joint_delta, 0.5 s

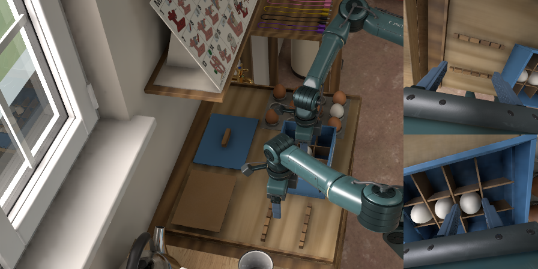R joints 104 27 -116 97 -80 69 -104, 466 -110 68, 0 0 -100, -19 -98 0, 43. L joints 106 27 -110 79 -74 80 -143, 539 144 140, 0 0 -100, -19 -98 0, 86. Torso joints 397. Base. Camera 513 1111 1428, 15 -68 -72, -99 -10 -11

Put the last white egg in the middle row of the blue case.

R544517531511538551489500
